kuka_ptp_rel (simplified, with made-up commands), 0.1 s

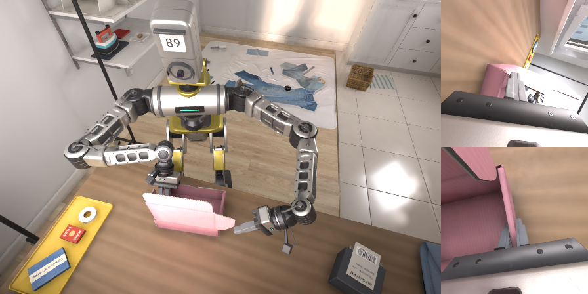R joints 86 34 -90 128 -122 99 103, 403 -107 37, 46 -11 -88, -19 -98 2, 9. L joints 92 44 -96 62 -25 70 7, 564 158 129, 3 -88 -47, 2 -47 88, 0. Torso joints 246. Base. Camera 834 91 850, -65 3 -76, 5 100 0

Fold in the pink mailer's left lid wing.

R: GRIP(0.0)
L: PTP_REL {A1 0.28, A2 2.62, A3 -0.14, A4 4.83, A5 -0.59, A6 -1.97, A7 1.10}
